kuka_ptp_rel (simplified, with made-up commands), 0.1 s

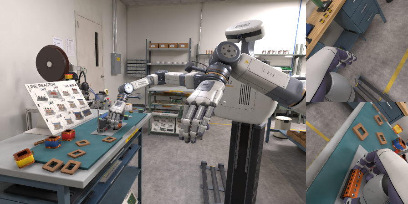R joints 76 100 -88 99 110 -43 -42, 440 -540 896, 6 -9 -99, 87 49 1, 55, tips 15 13 124, 22 82 125, 4 83 126, -12 76 122, -28 78 109. L joints 82 22 -60 88 48 -96 53, 645 74 1060, 0 0 -100, -100 0 0, 96, tips 15 12 123, 21 -106 124, 4 -106 125, -13 -107 122, -28 -104 102. Torso joints 649. Base. Camera 1086 316 1223, -73 -66 -18, -68 74 2

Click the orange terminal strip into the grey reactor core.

R: PTP_REL {A1 -0.12, A2 -0.03, A3 -0.20, A4 -0.01, A5 0.07, A6 0.30, A7 -0.14}
R: GRIP(39.8)
R: SET_thumb({thumb_x 0.0, thumb_y -10.2, thumb_z 1.9})
R: SET_index({index_x -0.5, index_y 6.4, index_z 0.1})
R: SET_middle({middle_x 0.0, middle_y 3.4, middle_z 0.2})
